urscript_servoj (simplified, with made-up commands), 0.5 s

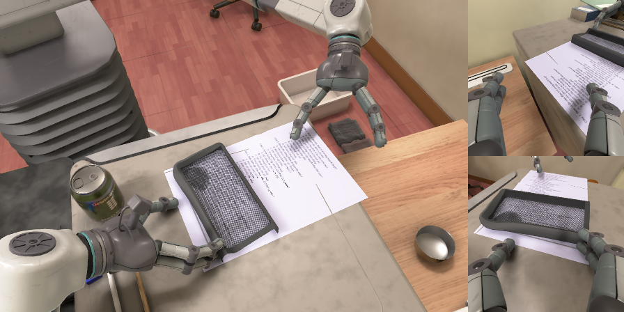R joints 52 13 -45 67 -92 69 -169, 592 100 48, -10 81 -57, 98 17 7, 100, tips 0 -59 146, 12 58 147, -12 58 147. L joints 1 39 18 93 -86 59 -163, 582 405 64, 66 -57 -48, -69 -72 -8, 126, tips 0 75 145, 12 -74 147, -12 -74 147. Torso joints 185. Camera 875 51 571, -55 27 -79, 51 86 -7
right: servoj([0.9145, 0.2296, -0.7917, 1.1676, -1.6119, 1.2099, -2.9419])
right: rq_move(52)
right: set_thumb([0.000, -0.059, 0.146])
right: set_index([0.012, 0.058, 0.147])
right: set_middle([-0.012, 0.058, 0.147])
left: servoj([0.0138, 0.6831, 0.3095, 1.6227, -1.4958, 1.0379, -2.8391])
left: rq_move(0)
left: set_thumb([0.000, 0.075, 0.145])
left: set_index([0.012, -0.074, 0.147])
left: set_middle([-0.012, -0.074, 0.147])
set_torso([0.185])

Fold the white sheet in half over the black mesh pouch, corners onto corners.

right: servoj([0.9133, 0.2303, -0.7943, 1.1690, -1.6168, 1.2088, -2.9391])
right: rq_move(61)
right: set_thumb([0.000, -0.057, 0.146])
right: set_middle([-0.012, 0.054, 0.147])
left: servoj([0.0833, 0.6940, 0.2169, 1.7303, -1.6108, 0.9831, -2.6473])
left: set_thumb([0.000, 0.075, 0.146])
left: set_middle([-0.012, -0.073, 0.147])
set_torso([0.184])
